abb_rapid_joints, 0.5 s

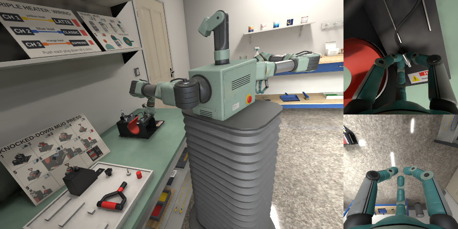R joints 91 129 -86 122 -127 116 137, 105 -587 978, 0 0 -100, 100 -6 0, 14, tips 0 -15 147, 13 8 146, -13 7 146. L joints 92 7 -119 62 -115 80 -20, 642 103 856, 21 21 -96, 57 -82 -5, 6, tips 0 23 145, 6 -1 147, -4 -2 147. Torso joints 372. Base. Camera -417 635 1372, 75 -54 -38, -63 -76 -15
T_ROB_R: MoveAbsJ [91.5,129.4,-86.3,121.6,-127.0,116.0,136.9], vmax, fine, tool0;
T_ROB_R: g_MoveTo 14.1;
T_ROB_R: Set_thumb [0.0,-15.3,146.9];
T_ROB_R: Set_index [12.9,7.5,146.4];
T_ROB_R: Set_middle [-13.0,7.5,146.4];
T_ROB_L: MoveAbsJ [91.7,7.3,-119.3,62.3,-115.4,80.5,-20.2], vmax, fine, tool0;
T_ROB_L: g_MoveTo 6.0;
T_ROB_L: Set_thumb [0.0,22.7,145.5];
T_ROB_L: Set_index [5.5,-1.0,146.7];
T_ROB_L: Set_middle [-4.4,-1.6,146.5];
Set_torso [372.0];
Set_base [0.0,0.0,0.0];

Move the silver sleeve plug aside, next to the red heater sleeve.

T_ROB_R: MoveAbsJ [91.5,129.4,-86.4,121.6,-127.0,116.0,136.9], vmax, fine, tool0;
T_ROB_R: g_MoveTo 14.3;
T_ROB_R: Set_thumb [0.0,-15.2,146.9];
T_ROB_R: Set_index [13.2,8.1,146.7];
T_ROB_R: Set_middle [-13.3,8.1,146.7];
T_ROB_L: MoveAbsJ [103.7,12.2,-116.4,81.7,-114.9,85.2,-13.8], vmax, fine, tool0;
T_ROB_L: g_MoveTo 18.2;
T_ROB_L: Set_thumb [0.0,5.8,138.5];
T_ROB_L: Set_index [-19.4,11.9,127.8];
T_ROB_L: Set_middle [19.5,11.3,127.5];
Set_base [-0.1,0.1,0.0];
